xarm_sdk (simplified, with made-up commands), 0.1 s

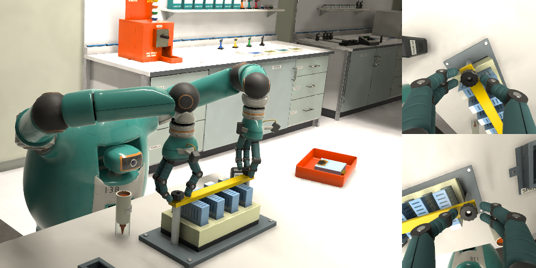R 512 -131 153, 0 0 -100, -26 -97 0, 40, tips 0 -29 146, 12 27 147, -12 28 146. L 510 141 153, 0 0 -100, 86 -50 0, 39, tips 0 29 145, 12 -28 146, -12 -27 147. Base. Camera 1349 -989 676, -64 71 -30, 72 69 7
right.set_servo_cartesian([511.9, -131.4, 153.3, 179.9, 0.0, -15.1])
right.set_gripper_position(266)
right.move_thumb(0.0, -29.1, 145.8)
right.move_index(11.5, 27.3, 146.8)
right.move_middle(-11.5, 27.7, 146.2)
left.set_servo_cartesian([510.3, 141.3, 153.5, 179.9, 0.1, 59.7])
left.set_gripper_position(264)
left.move_thumb(0.0, 28.7, 145.3)
left.move_index(11.5, -27.7, 146.1)
left.move_middle(-11.5, -27.5, 146.5)
base.move(0.0, 0.0, 0.0)

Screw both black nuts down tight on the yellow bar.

right.set_servo_cartesian([511.6, -130.4, 153.3, 179.9, 0.0, 11.9])
right.set_gripper_position(265)
right.move_thumb(0.0, -29.0, 145.8)
right.move_index(11.5, 27.2, 146.9)
right.move_middle(-11.5, 27.8, 146.2)
left.set_servo_cartesian([510.3, 141.3, 153.5, 179.9, 0.1, 87.2])
left.set_gripper_position(266)
left.move_thumb(0.0, 28.8, 145.2)
left.move_index(11.5, -27.9, 146.1)
left.move_middle(-11.5, -27.6, 146.5)
base.move(0.1, 0.0, 0.0)
